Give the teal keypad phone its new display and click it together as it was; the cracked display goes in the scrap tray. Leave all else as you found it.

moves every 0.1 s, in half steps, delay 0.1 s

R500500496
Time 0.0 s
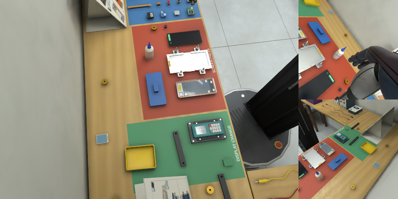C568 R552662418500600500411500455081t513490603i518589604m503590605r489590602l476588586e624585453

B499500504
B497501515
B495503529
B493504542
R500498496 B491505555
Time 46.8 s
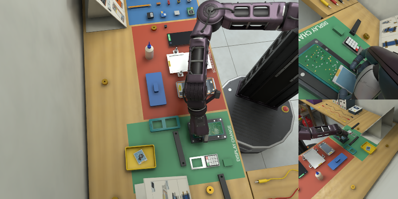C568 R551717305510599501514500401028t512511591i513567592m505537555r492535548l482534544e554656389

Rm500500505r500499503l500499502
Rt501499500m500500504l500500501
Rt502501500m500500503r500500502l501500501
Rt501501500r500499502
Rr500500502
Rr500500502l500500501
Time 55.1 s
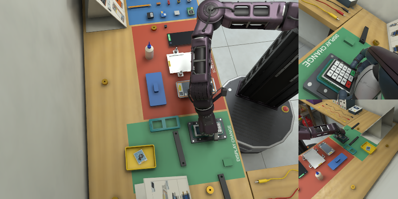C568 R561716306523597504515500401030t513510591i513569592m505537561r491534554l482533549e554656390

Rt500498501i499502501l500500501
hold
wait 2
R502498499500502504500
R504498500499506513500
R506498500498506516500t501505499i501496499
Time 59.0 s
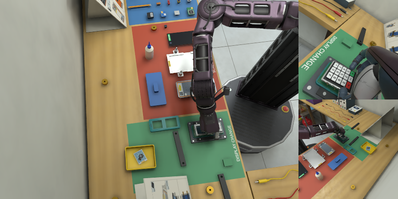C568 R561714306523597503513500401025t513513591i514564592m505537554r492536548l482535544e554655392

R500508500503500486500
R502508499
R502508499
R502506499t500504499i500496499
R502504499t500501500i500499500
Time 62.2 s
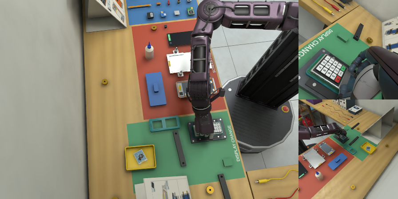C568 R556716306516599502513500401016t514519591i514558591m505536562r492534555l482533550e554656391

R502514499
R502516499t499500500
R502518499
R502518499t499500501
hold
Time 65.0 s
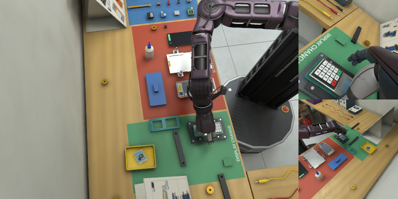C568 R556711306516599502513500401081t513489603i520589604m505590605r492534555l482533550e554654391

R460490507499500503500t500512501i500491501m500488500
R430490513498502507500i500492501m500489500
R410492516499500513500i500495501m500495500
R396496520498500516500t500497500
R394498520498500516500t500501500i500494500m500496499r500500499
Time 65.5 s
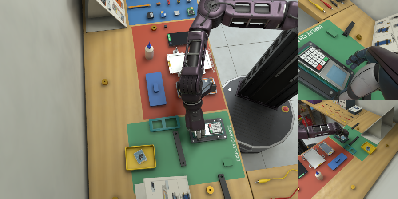C568 R543710308512599501513500401064t513502606i520579605m505578605r492534555l482533550e554654392

R394502520498502516500t500499500i500501500m500499500r499500500e496504480
R400506520500500515500t500508500i500499500m500497500r500500499
R422512516500500511500t500499499i500501500m500501501r500500501
R451518511t500500499m500501500
R478514504t500501500i500499500m500499500
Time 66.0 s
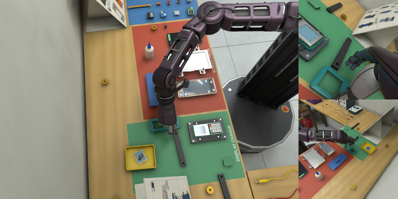C568 R520711312501600500513500401060t513504606i520576606m505575605r492534555l482533550e553656386

R494506500t500510500i499495500m500494499r500500498l501500498
Rt500499500i500501500m500501500r500500499l500499500
Rr500500501
Rr500500501l500500501
Rm500501500
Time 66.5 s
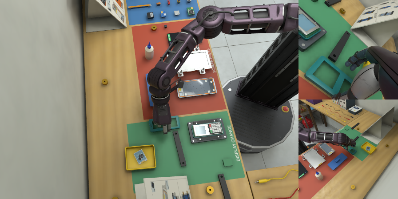C568 R515713313500600500513500401057t513506605i520575606m505574605r492534554l482533549e553657384

hold
R503496501
hold
hold
R502498499
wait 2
R502510499
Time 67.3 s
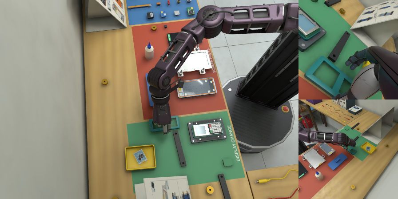C568 R515713313500600500513500401063t513502605i520577606m505577605r492534555l482533550e553657384

R503522497
R503530497
R504526499
R502516499
hold
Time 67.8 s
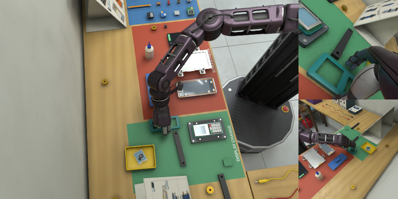C568 R515717313500600500513500401063t513502605i520577606m505577605r492534555l482533550e553659383

hold
Rt500503500i500497500m500495500
hold
Rm500495500
Rt500503500i500497500m500495500
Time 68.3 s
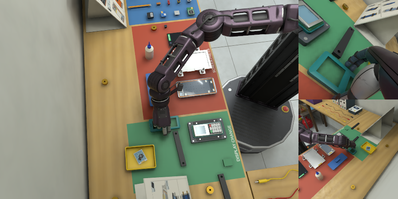C568 R515718313500600500513500401057t513504605i520574606m505572605r492534555l482533550e553660383

Rm500495500
Rt500503500i500497500m500495500
Rt500500499i500497500m500498500
Rt500498500i500496500m500500499
hold
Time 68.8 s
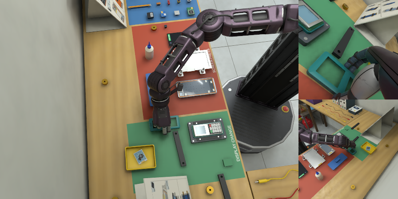C568 R515718313500600500513500401051t513505604i520570606m505568606r492534555l482533550e553660383

Ri500496500
Ri500495500
Rt500499500i500494500m500500501
Rt500501500i500499500
Rt500508500i500498499m500497500r500500499
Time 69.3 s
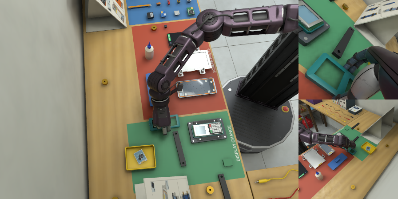C568 R515718313500600500513500401052t513502605i520564606m505568605r492534555l482533550e553660383

Rt501515500i499496499m500494499r500500497l500500498
Rt501516499i499493498m500493498l501500498
Ri499492499l501500498
Rt501515499i499490499m500493499r500500498l501500498
Rr500500498
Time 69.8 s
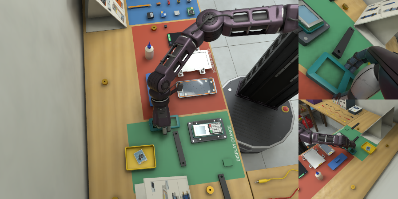C568 R515718313500600500513500401048t513506605i520566605m505566605r492534553l483533547e553660383

Rr500500498l500500498
hold
Rr500500498l500500498
R503496501
R503492501
R504482500r500501499l500501499
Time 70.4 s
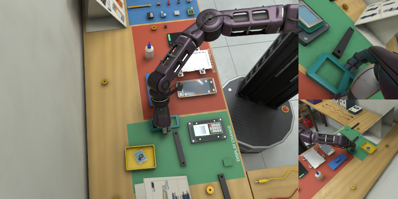C568 R515718313500600500513500401047t513506605i520565606m506566605r492533549l482533544e553660383

R508466499
R526456494
R554454489r499501499l500501499
R578464486
R597480485
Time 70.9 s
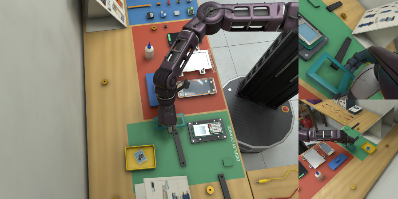C568 R520711312500600500513500401047t513506605i520565606m506566605r492534548l482534543e553656387

R603492483
R605498482r500501499
R602500481
R597502483
R585506486
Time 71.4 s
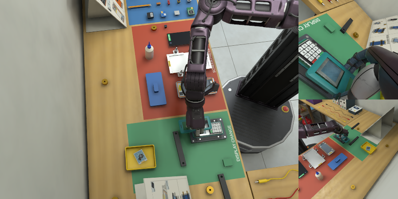C568 R546708307499600500513500401047t513506605i520565606m506566605r491536547l482535543e554651394

R560510489
R538510494
hold
hold
hold
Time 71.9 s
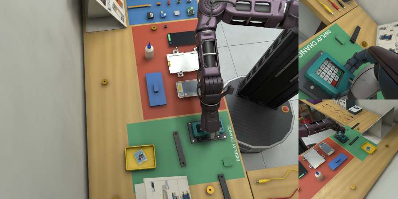C568 R557710306500600500513500401047t513506605i520565606m506566605r491536547l482535543e554652393

R502504495
R502510493500502500500
R502514493
R501514497
R502512499
R502510499
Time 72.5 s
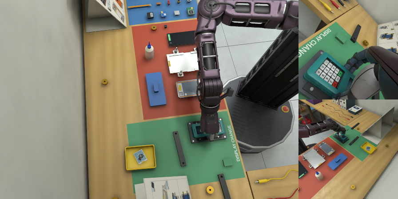C568 R557712305500600500512500401047t513506605i520565606m506566605r491536547l482535543e554654392

R502506499
hold
hold
R502504499t501527496i499486497m499488497r500500501l500500501
R502508499t503541489i498478494m499481493
R502512499t504545487i498477494m499480493
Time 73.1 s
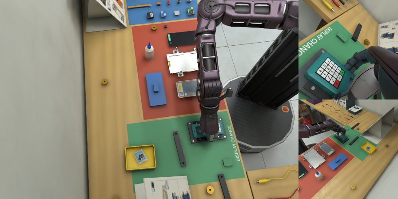C568 R557714305500600500512500401047t513506605i520565605m505565605r491536547l482535543e554654392

R502516499t504546485i498476493m499479492r500501499
R502518499l500500499
R502522499
R500522500m500480493
R501524502
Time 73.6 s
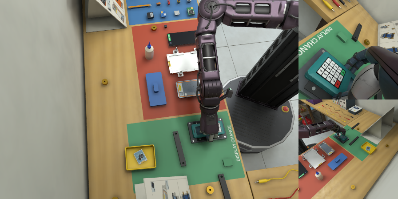C568 R557715305500600499512499401045t512506604i520564605m504564604r491536547l481535543e554654392

hold
hold
R500510500
R500500500t503536492i498482496m500485496
R502500499t501513499i499494499m500494499
R503500501t500499500i500501500m500501500
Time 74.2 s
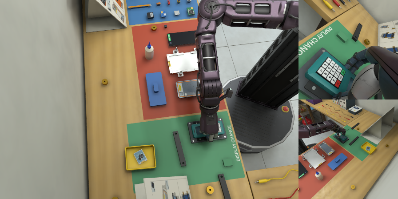C568 R557715305500600499512499401046t512506604i520564605m505564604r491536547l481535543e554654392

Rt500497500i500503500m500503500
Rt500496500i500504500m500504500
Rt500494499i500511500m500510500r500498502l501499503
R502500499t500498500r500497504
Rt500501500i500505500m500505500r500499504l501499505
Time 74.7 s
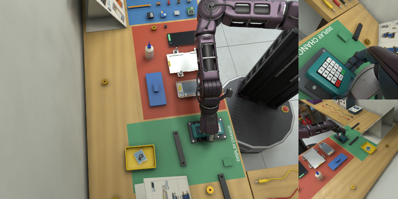C568 R557715305500600500512500401055t513501604i520568605m505568605r491536547l481535543e554654392

R502496499t500497500i500506500m500507500r500500503
R502484499t500493500i500510500m500510500r500500502
R502466499i500508500r500500502l500500501
R505444502m500505500l500500501
R507428508r500500502l500500501
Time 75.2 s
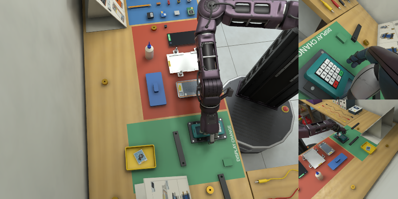C568 R557713305500600500512500401076t512495604i520584605m505583605r492534552l482533548e554653392

R513422516l500500501
R515426522r500500502
R515442522
R513460516
R507480508
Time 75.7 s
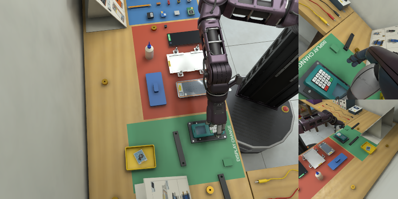C568 R559695309500600500512500401080t512493604i520585605m505586605r492534555l482533549e555647398

hold
hold
R502500499
hold
hold
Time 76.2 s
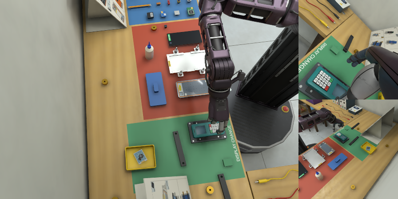C568 R560692310500600500512500401080t512493604i520585605m505586605r492534555l482533549e555646399

hold
hold
hold
hold
hold
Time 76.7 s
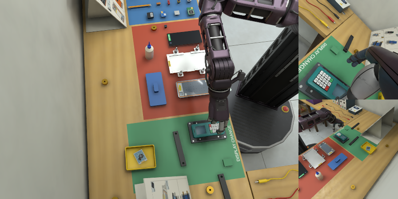C568 R560692310500600500512500401080t512493604i520585605m505586605r492534555l482533549e555646399

done
